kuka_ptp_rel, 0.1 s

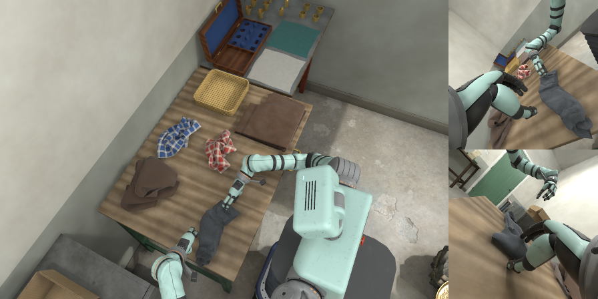R joints 27 33 -20 112 101 -66 -27, 442 -50 829, 11 51 -85, 18 83 53, 53, tips 12 7 105, 18 72 105, 3 73 105. L joints 60 78 -35 111 140 -73 -19, 470 188 992, 3 -20 -98, -16 97 -20, 36, tips 13 -15 105, 18 -64 105, 3 -64 105. Torso joints 186. Base. Camera 185 371 2148, 26 -43 -86, -89 -45 -5

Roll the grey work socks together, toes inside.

R: PTP_REL {A1 -0.37, A2 -0.26, A3 0.23, A4 -0.38, A5 0.54, A6 0.18, A7 -1.05}
R: GRIP(43.6)
R: SET_thumb({thumb_x -0.1, thumb_y 2.7, thumb_z 0.0})
R: SET_index({index_x 0.0, index_y -2.6, index_z 0.0})
R: SET_middle({middle_x 0.0, middle_y -2.4, middle_z 0.0})
L: GRIP(35.4)
